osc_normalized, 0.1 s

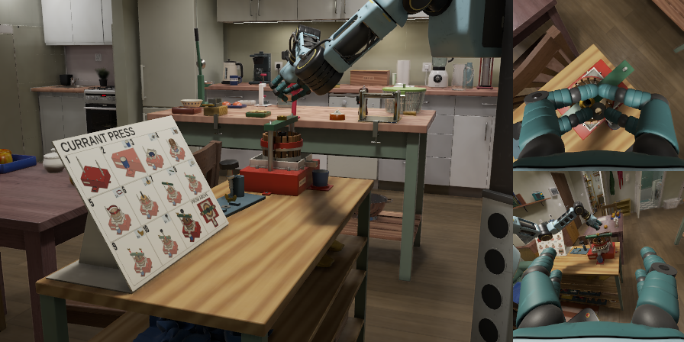R 306 -288 455, 51 84 -20, 81 -54 -22, 112, tips 19 -66 131, 19 66 131, -19 66 131, -19 -66 131. L 624 245 273, 54 2 -84, 4 -100 0, 0, tips 19 6 108, 19 -8 108, -19 -15 109, -19 15 109. Base. Camera -928 1065 424, 89 -41 -21, -42 -91 0

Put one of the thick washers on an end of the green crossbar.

[0.000, 0.000, 0.000, 0.000, 0.000, 0.000, -1.00, 0.000, 0.000, 0.000, 0.000, 0.000, 0.000, 0.000, 0.000, 0.000, 0.000, 0.000, 0.000, 0.110, -0.074, -0.066, 0.008, 0.002, -0.022, 1.00, 0.000, 0.000, 0.000, 0.000, 0.000, 0.000, 0.000, 0.000, 0.000, 0.000, 0.000, 0.000, 0.000, 0.000, 0.000]
